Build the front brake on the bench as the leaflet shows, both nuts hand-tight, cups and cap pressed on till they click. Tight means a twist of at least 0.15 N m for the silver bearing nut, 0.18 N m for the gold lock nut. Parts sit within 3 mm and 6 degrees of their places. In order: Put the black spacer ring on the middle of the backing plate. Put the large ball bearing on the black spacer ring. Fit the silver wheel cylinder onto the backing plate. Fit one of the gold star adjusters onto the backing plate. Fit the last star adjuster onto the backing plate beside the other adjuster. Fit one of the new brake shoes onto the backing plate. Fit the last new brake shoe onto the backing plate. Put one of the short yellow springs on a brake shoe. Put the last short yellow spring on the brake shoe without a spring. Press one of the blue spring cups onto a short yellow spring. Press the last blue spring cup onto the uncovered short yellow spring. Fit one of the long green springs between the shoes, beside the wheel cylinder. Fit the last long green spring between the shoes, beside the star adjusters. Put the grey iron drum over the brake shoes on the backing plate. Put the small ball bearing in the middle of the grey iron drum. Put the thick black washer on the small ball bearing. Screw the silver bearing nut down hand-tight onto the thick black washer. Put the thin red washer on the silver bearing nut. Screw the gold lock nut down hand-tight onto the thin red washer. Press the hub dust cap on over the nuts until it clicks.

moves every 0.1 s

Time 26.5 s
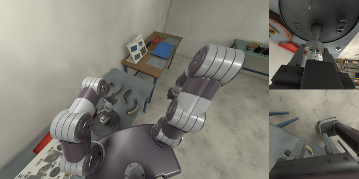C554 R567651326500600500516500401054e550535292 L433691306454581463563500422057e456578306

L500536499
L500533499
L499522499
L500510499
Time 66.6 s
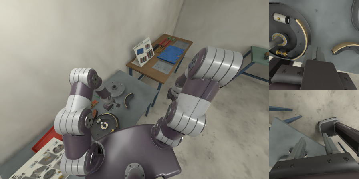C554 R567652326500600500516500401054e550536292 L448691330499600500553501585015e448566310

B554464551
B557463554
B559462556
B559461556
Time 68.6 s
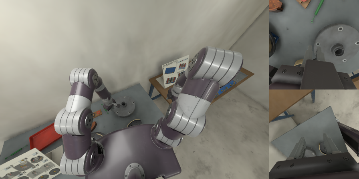C554 R567652326500600500516500401054e550536291 L450692328499600499558501581015e449567309

L527513482500534499500
L526512482500534500500
L526513483501534500500
L526514484501533500500
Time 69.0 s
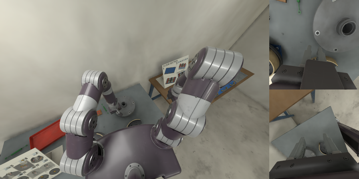C554 R567652326500600500516500401054e550536291 L461698322499600500590501544020e459571310

L526514483500533500500
L526513482500534500505
L525513482500533500500
L525513482500533500497
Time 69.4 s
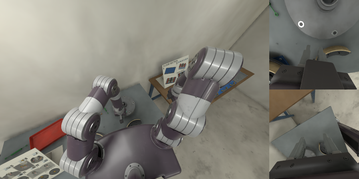C554 R567652326500600500516500401054e550536291 L472703315499600500600501497025e469577306

L526514482500534499500
L526513482500534499500
L525513483500533499500
L523512484500530500500
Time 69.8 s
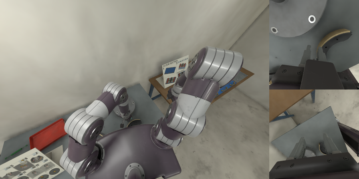C554 R567652326500600500516500401054e550536291 L483709309499600500586500449022e478582301

L514508489500519500500
hold
hold
hold
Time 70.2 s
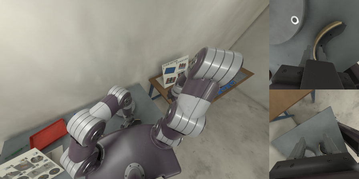C554 R567652326500600500516500401054e549536291 L487711306499600500576500435022e482584299

hold
L500499499
L501507498500502499500
L503521497501506499500
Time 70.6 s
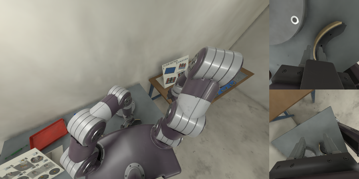C554 R567652326500600500516500401054e550536291 L487712306500600500576500435022e482585299

L503524497501507499500
L501516497
L500506498500501500500
hold
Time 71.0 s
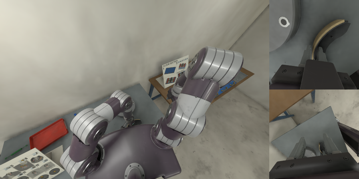C554 R567652326500600500516500401054e550536291 L488720305500600500572500430022e482593298

hold
hold
L499500500500500500478
hold
L499499499
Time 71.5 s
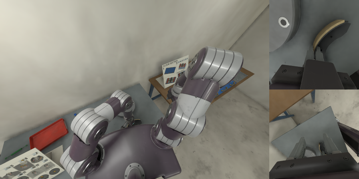C554 R567652326500600500516500401054e550536291 L488720305500600500572500430009e483593298

hold
L499496499
L499491499
L500481499
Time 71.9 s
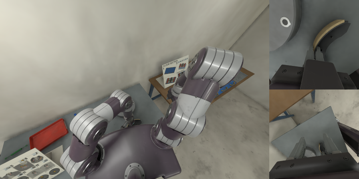C554 R567652326500600500516500401054e550536291 L488719305500600500572500430009e482592297

L500469499
L499468498
L499481498
hold
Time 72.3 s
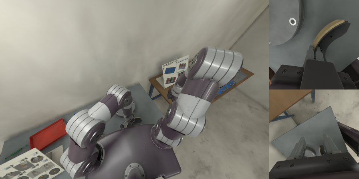C554 R567652326500600500516500401054e550536291 L488708305500600500572500430009e482581297

hold
hold
L483489499500496499500
L467480500500493500500
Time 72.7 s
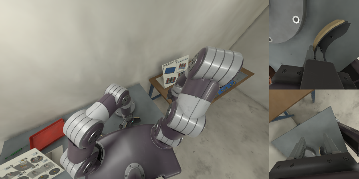C554 R567652326500600500516500401054e549536291 L486707305500600500573500432009e480580297

L455474500500490500500
L452472500500489501500
L450470501500489501500
L450471501500489501500
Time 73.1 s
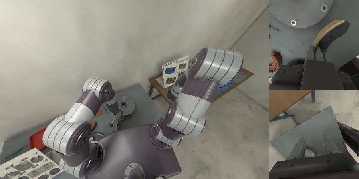C554 R567652326500600500516500401054e550536291 L465695307501600501583500445009e464569297

L451471501499489501500
L450470501499488501500
L450470501499488501500
L452472502500489501500
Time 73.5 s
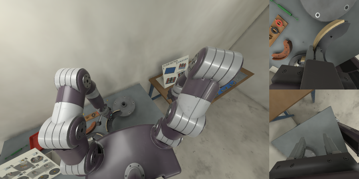C554 R567652326500600500516500401054e550536291 L445683308500600500591500459009e446557298

L465479501500492501500
L479487500500495501500
L486490500500497500500
L488491499500497500500
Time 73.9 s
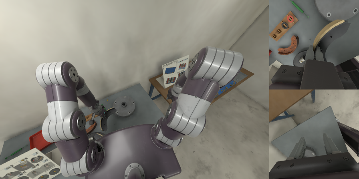C554 R567652326500600500516500401054e550536291 L436677309500600501594500466009e438551298

L487492498499497500500
L487492499499497500500
L488492499500497499500
L482487498500496498500
